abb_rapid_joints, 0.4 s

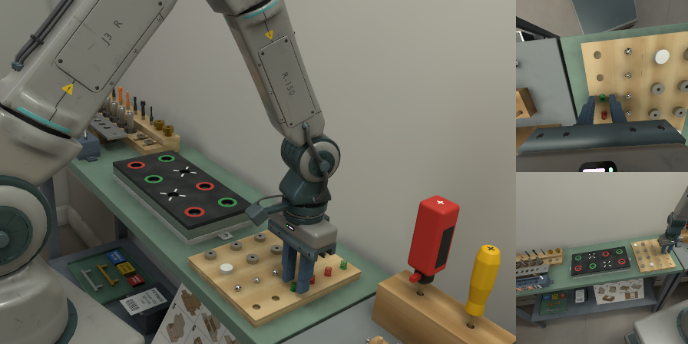R joints 13 34 -9 121 11 27 -16, 462 -147 37, 0 0 -100, 24 97 0, 26. Torso joints 531. Base. Camera -146 -526 552, 72 56 -42, 63 -77 6
MoveAbsJ [13.0,33.6,-8.5,120.6,10.6,26.6,-15.8], vmax, fine, tool0;
g_MoveTo 25.9;
Set_torso [530.8];
Set_base [0.0,0.0,0.0];

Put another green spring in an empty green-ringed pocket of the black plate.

MoveAbsJ [13.0,33.8,-8.4,120.5,10.7,26.4,-15.9], vmax, fine, tool0;
g_MoveTo 6.9;
